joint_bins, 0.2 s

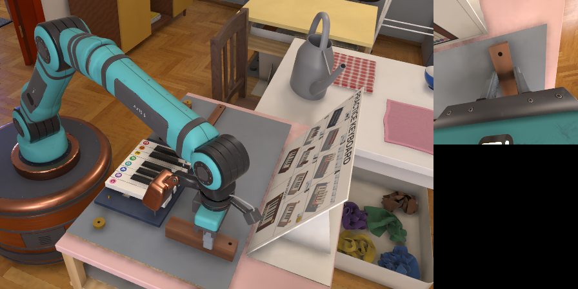R joints 16 35 62 0 83 157, 956 -259 52, 0 0 -100, 13 -99 0, 33. Camera 1153 -713 731, -32 70 -64, 88 47 8

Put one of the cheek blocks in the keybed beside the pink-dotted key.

128 126 121 128 137 128 55
